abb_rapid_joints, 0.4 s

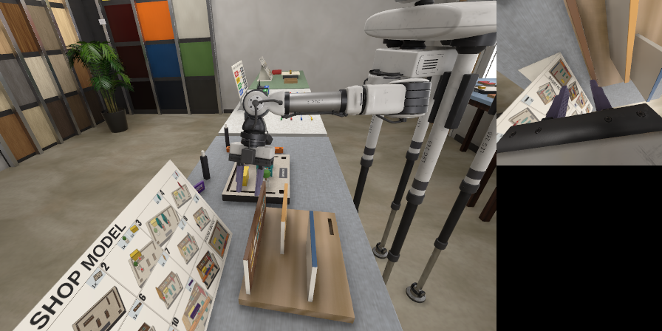R joints -63 105 93 82 93 83 99, 826 275 184, 20 27 -94, -87 48 -5, 41. Torso joints 669. Base. Camera 909 786 549, -14 -86 -49, -98 19 -5
MoveAbsJ [-63.2,105.2,93.4,82.0,93.5,82.7,98.9], vmax, fine, tool0;
g_MoveTo 40.5;
Set_torso [668.8];
Set_base [0.0,0.0,0.0];

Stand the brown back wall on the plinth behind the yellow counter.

MoveAbsJ [-63.9,104.8,96.9,81.5,95.8,83.7,93.7], vmax, fine, tool0;
